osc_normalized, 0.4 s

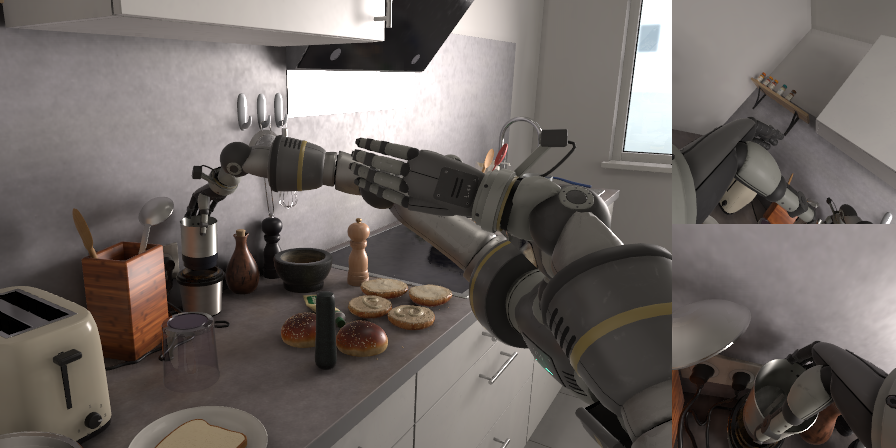R 832 -553 1124, 29 6 -95, 40 -91 6, 80, tips 12 -7 104, 18 87 105, 3 85 106, -10 82 103, -23 81 89. L 540 85 1356, 27 -96 4, -92 -27 -28, 81, tips 13 10 103, 18 -89 104, 3 -90 105, -11 -90 102, -24 -88 86. Camera 714 713 1443, -15 -96 -25, -99 16 0

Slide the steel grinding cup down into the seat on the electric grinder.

[0.004, 0.004, -0.028, -0.031, -0.023, 0.000, -0.61, 0.003, -0.007, -0.001, 0.000, 0.000, 0.000, 0.000, 0.000, 0.000, 0.000, 0.007, 0.002, 0.000, 0.000, 0.000, 0.000, 0.000, 0.000, 0.000, 0.000, 0.000, -1.00, 0.000, 0.000, 0.000, 0.000, 0.000, 0.000, 0.000, 0.000, 0.000, 0.000, 0.000, 0.000, 0.000, 0.000, 0.000]
